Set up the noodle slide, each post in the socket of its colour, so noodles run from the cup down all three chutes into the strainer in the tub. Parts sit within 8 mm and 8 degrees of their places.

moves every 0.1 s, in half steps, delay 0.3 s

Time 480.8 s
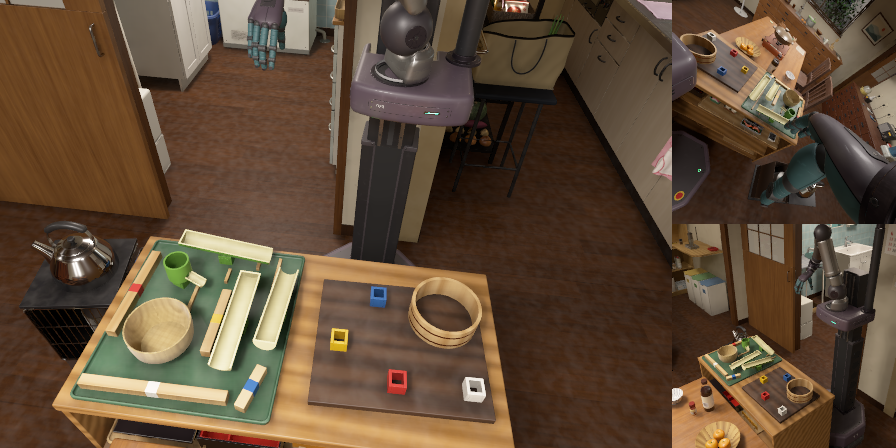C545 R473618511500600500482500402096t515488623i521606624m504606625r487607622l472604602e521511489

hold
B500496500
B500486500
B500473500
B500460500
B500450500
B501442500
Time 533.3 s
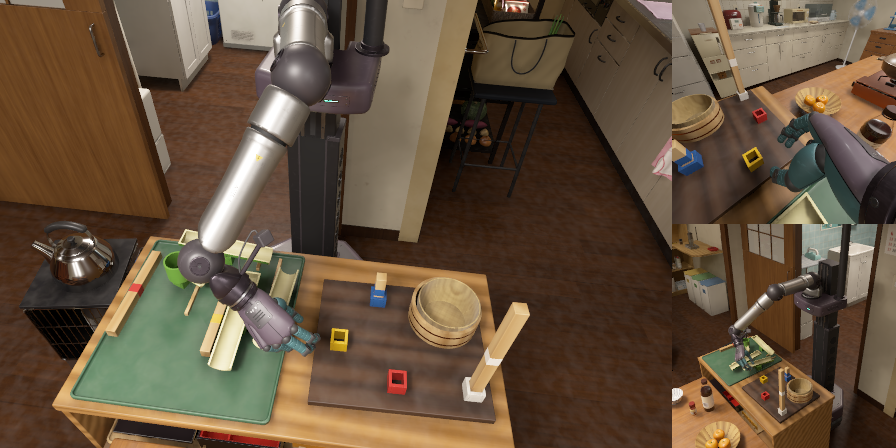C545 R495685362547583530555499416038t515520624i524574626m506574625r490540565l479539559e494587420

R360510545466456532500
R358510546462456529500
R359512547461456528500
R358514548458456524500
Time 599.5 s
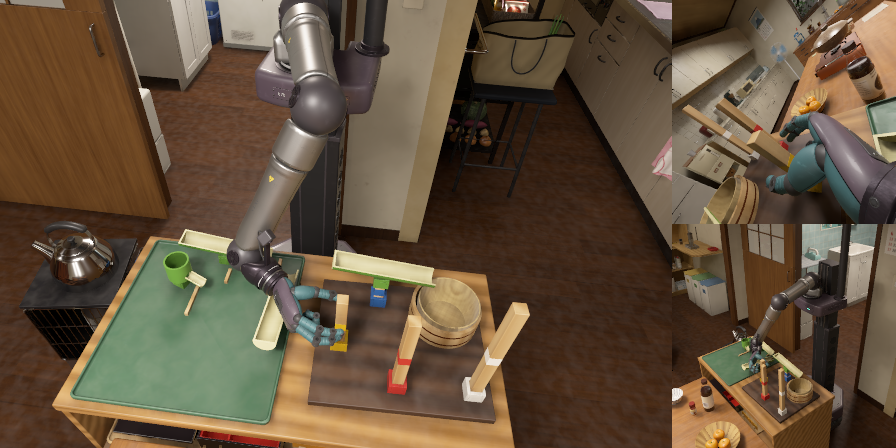C545 R514685369598520493492503400063t515507624i524586625m507586626r490539564l479539559e501600421

Rr500501501
R492498503
R474494505
R452486510500500504500
R424478525501500516500
R406472546502500529500e496462498
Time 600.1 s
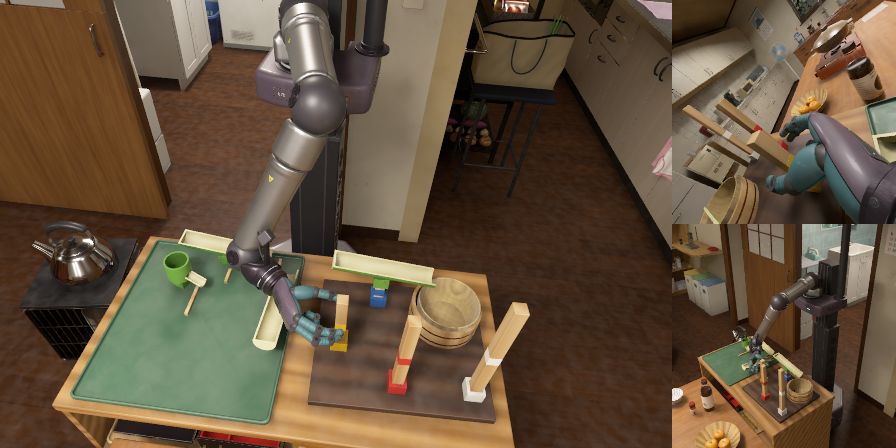C545 R513685369598520493492503400063t515507624i524586625m507586626r490540566l479539560e501600421

R399470569502500548500
R400472585505500563500
R407472595506500572500
R409478599507500578500e572452516
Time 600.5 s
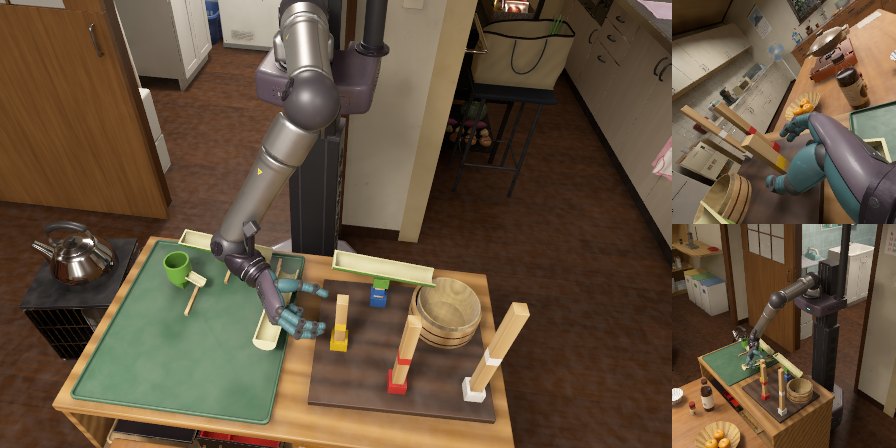C545 R503683372596527493492503400063t515508624i524586625m507586626r490540566l479539560e498597420

R413484601507498581500e584466520
R415490602507498581500e583484523
R417496603507500581500e586500526
R417504603507500581500e589518528
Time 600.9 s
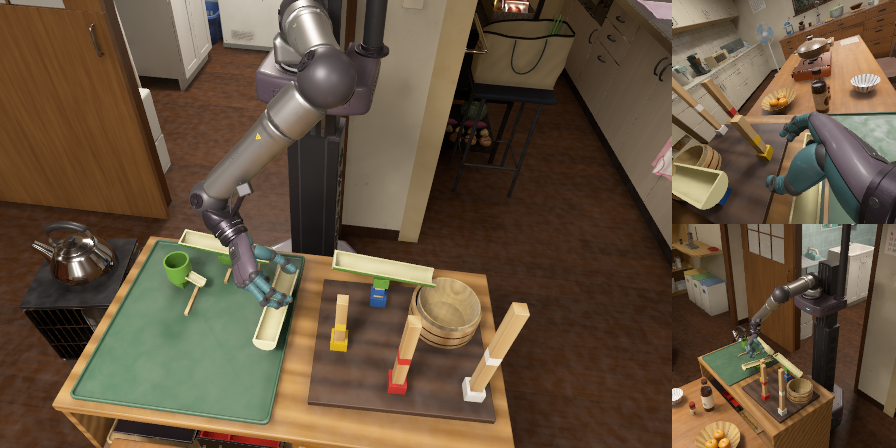C545 R486680386579561494490503401063t515508624i524586625m507586626r490540566l479539560e506587422

R418512602507500581500e586536530
R419518599507500581500e584554534
R419524597507500574500
R421530591506500565500e556584528
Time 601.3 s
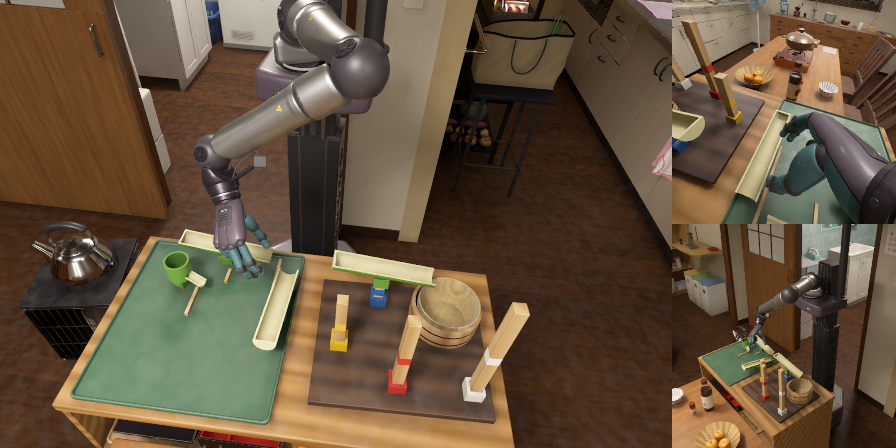C545 R471680403543590496488502401063t515508624i524586625m507586626r490540566l479539560e520586426

R427536582505500549500e525588517
R439540568504500533500e501584509
R458542546502500518500e487564501
R475540528e487550501
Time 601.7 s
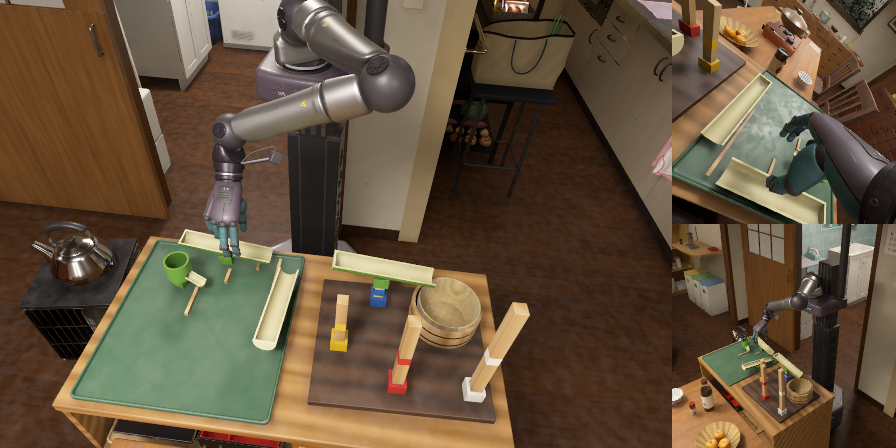C545 R456685419501600500488500401063t515508624i524586625m507586626r490540566l479539560e532596431

R490530514e490526499
Re496514500
hold
hold
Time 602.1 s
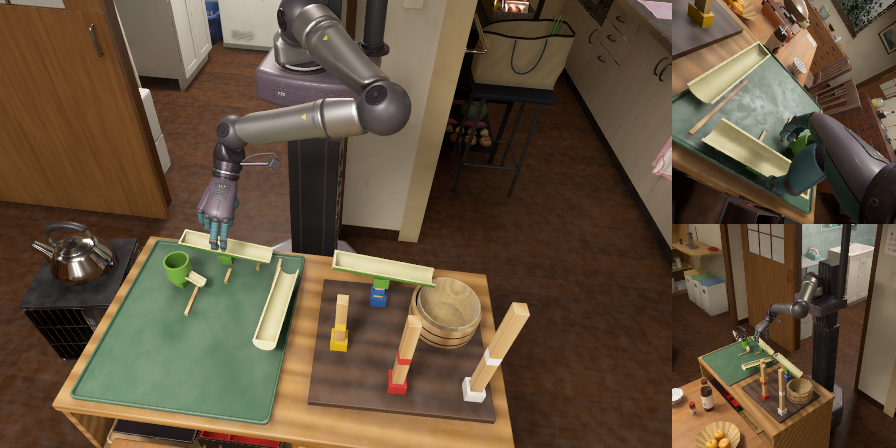C545 R447691428486599501488500401063t515508624i524586625m507586626r490540566l479539560e532608432

hold
R498510501
R497522499
R497532499
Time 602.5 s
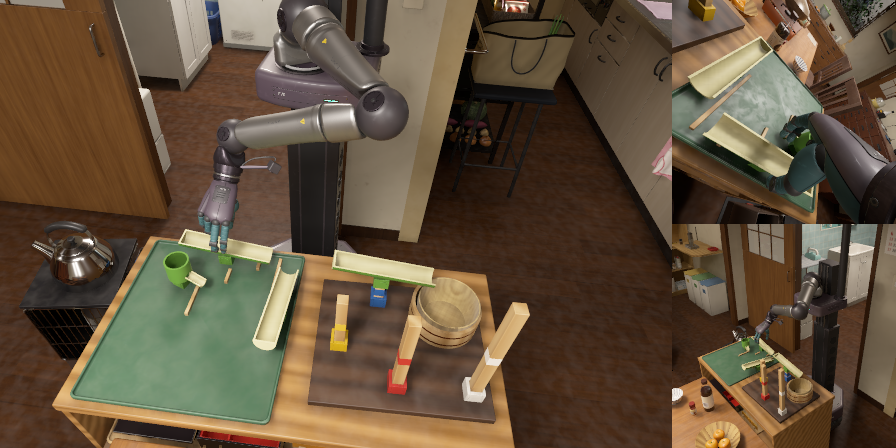C545 R447693428486599501488500401063t515508624i524586625m507586626r490540566l479539560e531610432

R498534501
R498532501
R499526503e498518504
R499516503e500514504
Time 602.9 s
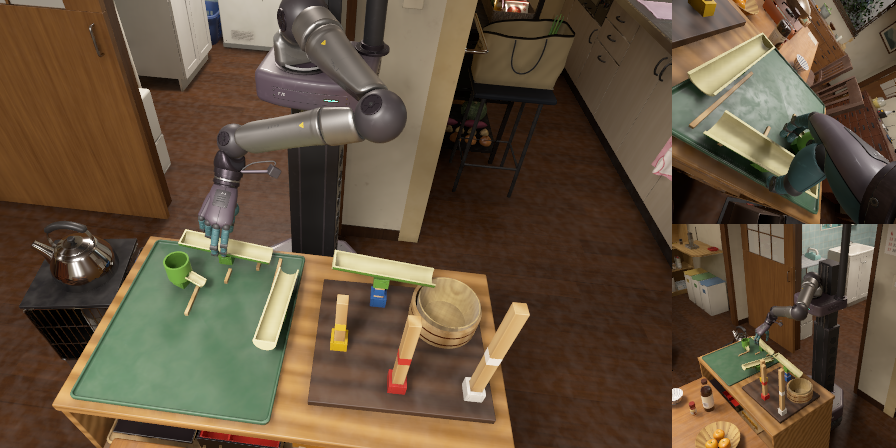C545 R447697428486599501488500401063t515508624i524586625m507586626r490540566l479539560e530611432

Re502508503
hold
hold
hold
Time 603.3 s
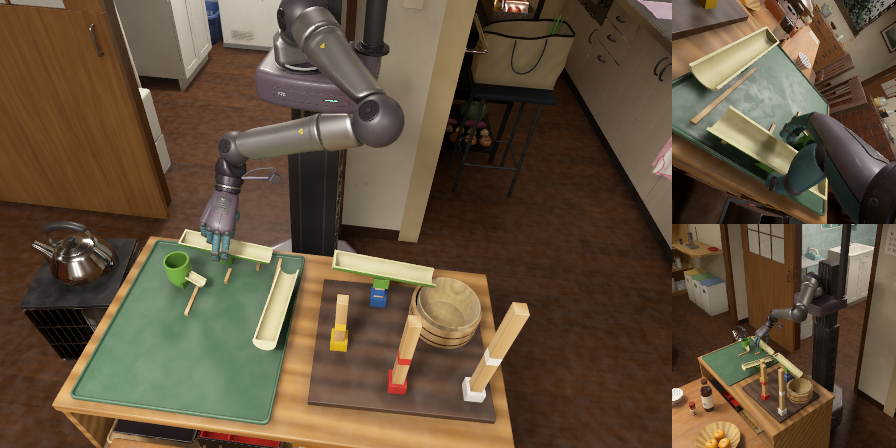C545 R447701428486599501488500401063t515508624i524586625m507586626r490540566l479539560e530614432

Rt500505500i500495500m500495500
hold
Rt500505500i500495500m500495500
Rt500504500i500495500m500494500
Rt500504500i500495500m500494500
Rt500504500i500495500m500494500
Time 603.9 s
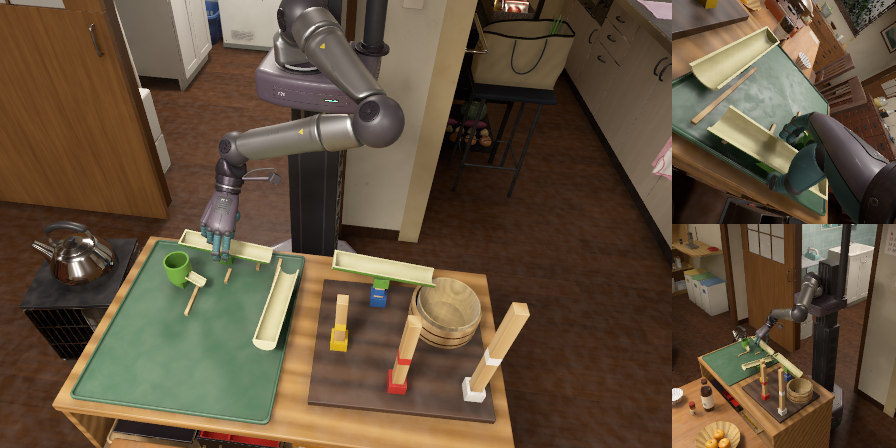C545 R447701428486599501488500401056t515511624i524582625m507582626r490540566l479539560e530614432

Rt500504500i500495500m500494500
Rt500504500i500495500m500494500
Rt500499500i500495500m500499499
Rt500507499i500498499m500497498
